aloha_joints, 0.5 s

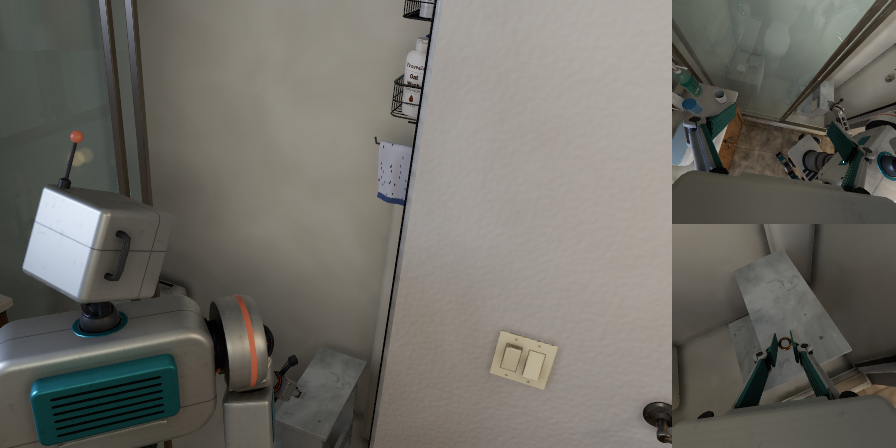R joints -16 -3 18 123 -3 -80 -111, 374 -539 630, 35 -60 -72, -86 -51 0, 23. L joints 143 52 -61 80 -112 141 -42, 434 310 1447, 44 -54 -72, -71 -70 10, 144. Torso joints 226. Camera -889 -26 1962, 80 -38 -46, -39 -92 8
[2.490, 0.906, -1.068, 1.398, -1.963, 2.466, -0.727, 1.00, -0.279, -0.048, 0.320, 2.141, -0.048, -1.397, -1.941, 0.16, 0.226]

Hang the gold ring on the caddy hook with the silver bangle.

[2.489, 0.906, -1.068, 1.398, -1.963, 2.466, -0.727, 1.00, -0.379, -0.058, 0.271, 2.209, -0.506, -1.150, -1.740, 0.09, 0.226]
